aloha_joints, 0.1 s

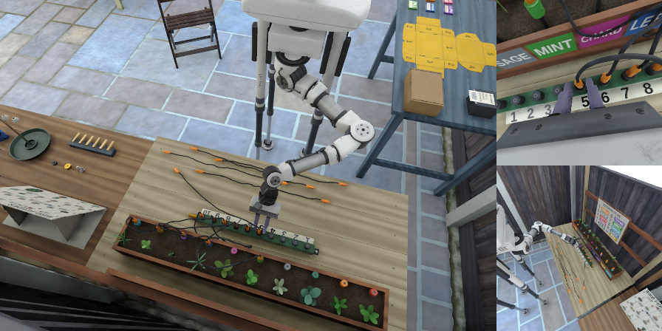R joints -65 83 100 118 -43 -62 -64, 806 34 69, 65 -2 -76, -2 -100 0, 26. Torso joints 652. Base. Camera 1146 114 1151, -48 -16 -86, -29 96 -2
[-1.131, 1.444, 1.751, 2.055, -0.750, -1.083, -1.114, 0.24, 0.652, 0.000, 0.000, 0.000]

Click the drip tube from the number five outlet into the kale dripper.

[-1.165, 1.439, 1.754, 2.109, -0.728, -1.098, -1.130, 0.24, 0.652, 0.000, 0.000, 0.000]
